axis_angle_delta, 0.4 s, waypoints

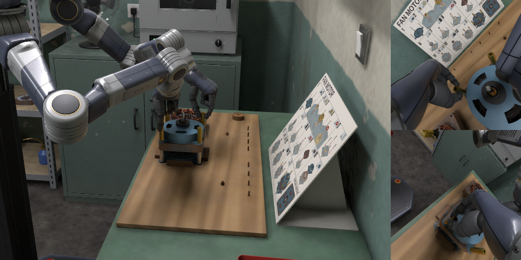R 435 -53 131, 0 0 -100, -30 95 0, 0, tips 20 36 124, 16 58 125, 6 45 63, -10 42 56, -22 42 51. L 545 57 129, 0 0 -100, -97 23 0, 3, tips 14 -35 124, 16 -59 125, 7 -45 63, -10 -43 56, -22 -42 51. Base. Camera 658 -1272 643, -9 92 -39, 99 11 2

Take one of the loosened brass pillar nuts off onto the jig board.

right position: 0.2 0.1 0.0; rotation: 0.00 0.00 -1.00 43.8; gripper: 0.3; thumb: -0.1 -0.2 0.0; index: 0.0 0.1 0.0; middle: 0.0 0.0 0.0; ring: 0.0 0.1 0.0; little: 0.0 0.0 0.0
left position: 0.0 0.1 0.0; rotation: 0.00 0.00 -1.00 44.0; gripper: 0.6; thumb: 0.0 0.3 0.0; index: -0.1 -0.1 0.0; middle: 0.0 0.0 0.1; ring: 0.0 0.0 0.1; little: 0.0 0.0 0.0
base: 0.0 0.0 0.0
